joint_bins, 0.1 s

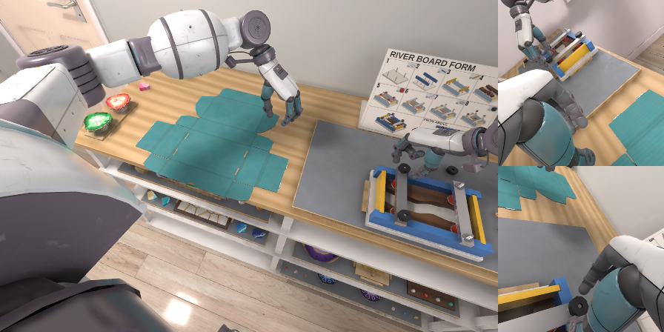R joints 54 38 -46 96 68 -68 -20, 698 -113 110, 0 0 -100, 51 86 0, 22, tips 21 28 154, 22 88 155, 9 54 92. L joints 67 57 -62 92 105 -72 -64, 640 280 146, 0 0 -100, 0 100 0, 34, tips 21 -31 154, 30 -85 155, 5 -85 155. Torso joints 556. Base. Camera 105 40 676, 49 32 -81, 55 -84 0

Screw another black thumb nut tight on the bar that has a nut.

128 128 128 128 128 128 128 47 128 128 128 128 128 128 128 128 128 128 128 128 128 128 128 128 73 128 128 128 128 128 128 128 128 128 128 128 128 128
